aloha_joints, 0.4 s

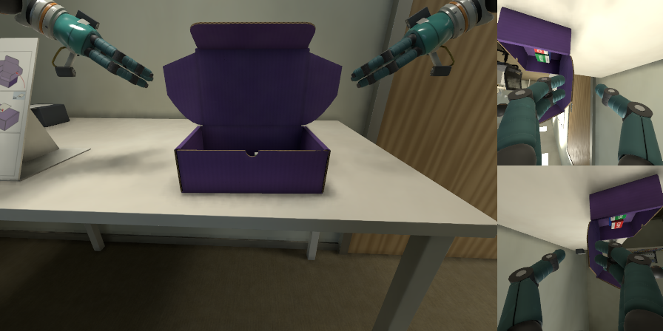R joints 89 66 -57 58 -45 67 19, 677 -238 192, 26 78 -58, -95 31 -1, 44, tips 0 -31 146, 12 30 147, -12 30 147. L joints 84 61 -43 59 -57 70 25, 679 223 191, 26 -78 -57, 95 31 1, 45, tips 0 32 145, 12 -30 146, -12 -30 146. Torso joints 415. Base. Head 0 24. Camera 193 0 200, 91 0 -41, 0 -100 0
[1.460, 1.071, -0.749, 1.023, -0.987, 1.227, 0.429, 0.36, 0.000, 0.032, 0.145, 0.012, -0.030, 0.146, -0.012, -0.030, 0.146, 1.552, 1.149, -0.992, 1.008, -0.784, 1.174, 0.340, 0.35, 0.000, -0.031, 0.146, 0.012, 0.030, 0.147, -0.012, 0.030, 0.147, 0.415, 0.000, 0.000, 0.000, 0.000, 0.420]

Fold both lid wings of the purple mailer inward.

[1.477, 1.038, -0.773, 1.091, -1.018, 1.168, 0.499, 0.27, 0.000, 0.026, 0.145, 0.012, -0.023, 0.146, -0.012, -0.025, 0.146, 1.558, 1.140, -1.008, 1.125, -0.819, 1.077, 0.431, 0.25, 0.000, -0.024, 0.146, 0.012, 0.023, 0.147, -0.012, 0.023, 0.147, 0.415, 0.000, 0.000, 0.000, -0.001, 0.420]
